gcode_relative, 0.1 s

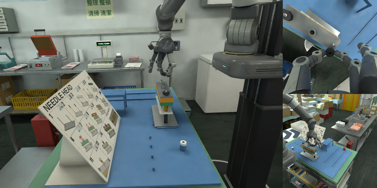R 422 -30 229, 0 0 -100, 52 -85 -1, 25, tips 0 -25 175, 30 94 176, 0 23 178, -30 95 176. Base. Camera 541 902 458, 1 -94 -35, -100 0 -3

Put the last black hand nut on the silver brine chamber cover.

G91 G1 X0.5 Y-4.2 Z-1.4 A-0.2 B0.1 C1.3 S10.3
